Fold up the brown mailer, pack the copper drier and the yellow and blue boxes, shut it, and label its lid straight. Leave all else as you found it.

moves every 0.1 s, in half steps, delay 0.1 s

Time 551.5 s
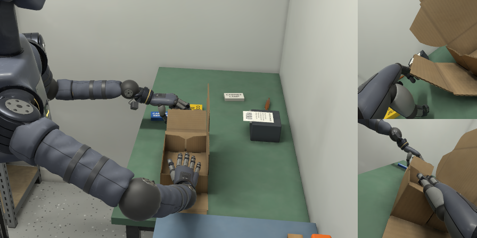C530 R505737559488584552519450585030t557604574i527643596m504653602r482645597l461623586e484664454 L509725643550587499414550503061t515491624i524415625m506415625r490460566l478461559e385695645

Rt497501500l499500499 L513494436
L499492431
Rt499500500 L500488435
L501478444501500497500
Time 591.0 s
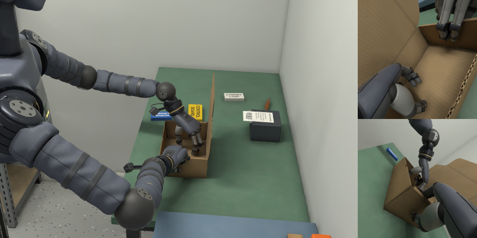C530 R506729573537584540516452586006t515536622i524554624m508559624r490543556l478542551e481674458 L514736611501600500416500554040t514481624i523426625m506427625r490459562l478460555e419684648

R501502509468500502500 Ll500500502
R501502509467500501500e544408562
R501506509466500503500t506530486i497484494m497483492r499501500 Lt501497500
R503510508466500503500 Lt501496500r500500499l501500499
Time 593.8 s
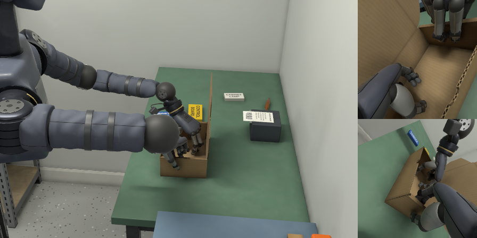C530 R505725573536593500517493598011t516534623i530558626m507561624r490543555l478542551e494640482 L514736611501600500416501554040t514481623i523425625m506427625r490459561l479460555e419684648

R508436494494514506500t500483501i498520499m499519501r500499503l500499503e501464490
R509474489502526511500t500486501i497517500m499513501r500498507l501498505e499500481
R511494488508532512500r500499503l500499503e501518480
R511496488509534511500i496502501r500497504e501516483
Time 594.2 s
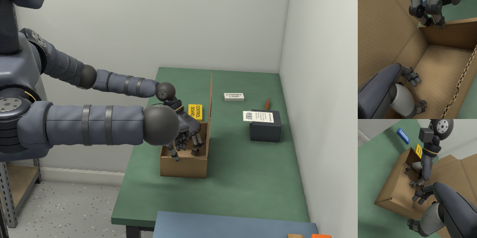C530 R506714571531595495530495595044t516518624i527577625m507577625r490541561l478540555e494632480 L514736611501600500416501554040t514481623i523425625m506427625r490459561l479460555e419683648

R512492489509534511500r500499503l500500502
R509494489509534511500i498499500r500499503
R509494489509534511500
R510496486508534512500r500500502l501500502
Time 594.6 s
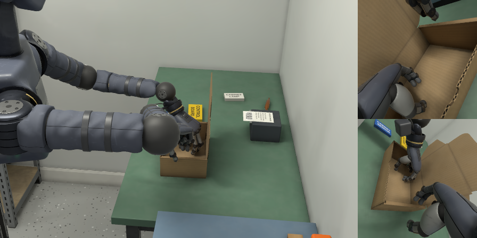C530 R507711568522597495554492584046t515517624i524577625m506577625r490539564l478540558e494636476 L514736611501600500416501554040t514481623i523425625m506427625r490459561l479460555e419684648

R511494488508534512500
R511494488509534511500r500501501e499506491
R510496486509534511500l500499501e499506491
R510494486509534511500e499506491
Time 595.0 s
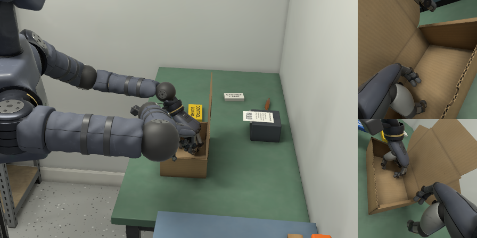C530 R508709565513599498574492567045t515517624i524577625m506577625r490540566l479540559e494638473 L514736611501600500416501554040t514481623i523425625m506427625r490459561l479460555e419684648

R509494489508534512500
R511494488507534510500
R508492483504536507500
R505488475502536503500
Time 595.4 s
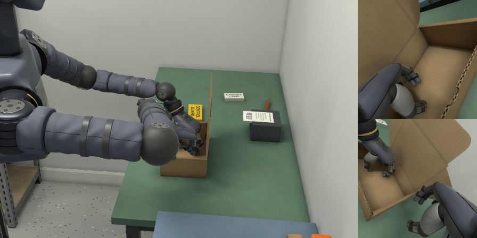C530 R509707562506600502589494545045t515517624i524577625m506577625r490540566l478539560e494640472 L514736611501600500416501554040t514481623i523425625m506427625r490459561l479460555e419684648

R504486473501536502500
R504486473501536502500e501492504
R504486473498536501500
R508486473498534501500
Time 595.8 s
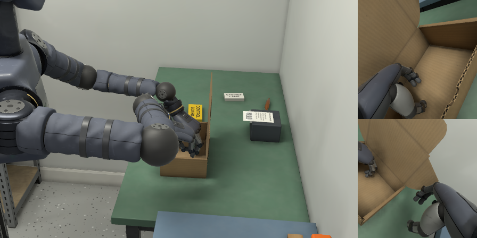C530 R508703555505600502598494519045t515517624i524577625m506577625r490540566l478539560e494640471 L514736611501600500416501554040t514481623i523425625m506427625r490459561l479460555e419684648

R531490477498524501500
R558496483498514501500
R584500489498502501500
R595502494500492500500e499488484
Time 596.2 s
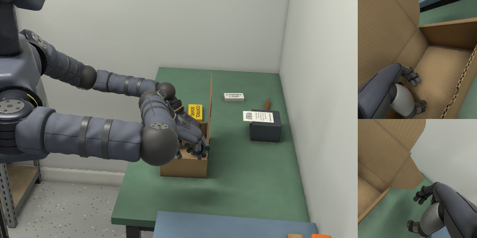C530 R516701550505600501600495503045t515517624i524577625m506577625r490540566l478539560e494639470 L514736611501600500416501554040t514481623i523425625m506427625r490459561l479460555e419684648

R567502499e499492491
R529502500e499498496
hold
hold
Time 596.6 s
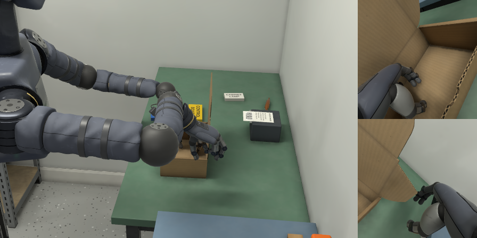C530 R527701549505600501600495507045t516517624i524577625m506577625r490540566l478539560e494638468 L514736611501600500416501554040t514481623i523426625m506427625r490459561l479460555e419683648

hold
hold
R504506502
R502506503
hold
